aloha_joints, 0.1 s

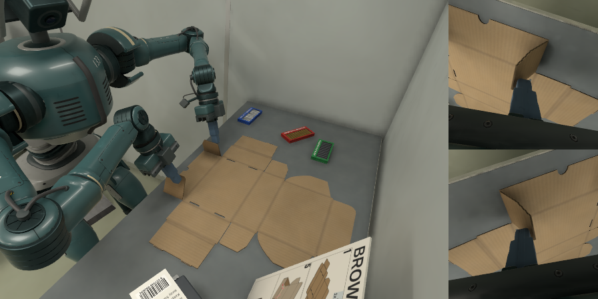R joints 80 25 -87 127 -121 87 -69, 368 -4 72, 36 20 -91, 11 96 26, 0. L joints 87 72 -93 132 -104 64 -122, 396 211 72, 31 -27 -91, 12 96 -24, 0. Torso joints 335. Base. Camera 682 -477 596, -28 75 -60, 93 37 3
[1.511, 1.251, -1.617, 2.302, -1.809, 1.109, -2.126, 0.00, 1.396, 0.438, -1.519, 2.224, -2.116, 1.520, -1.208, 0.00, 0.335, 0.000, 0.000, 0.000]

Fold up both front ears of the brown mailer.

[1.464, 1.198, -1.636, 2.305, -1.882, 1.074, -2.054, 0.00, 1.361, 0.382, -1.552, 2.173, -2.175, 1.494, -1.187, 0.00, 0.335, 0.000, 0.000, 0.000]
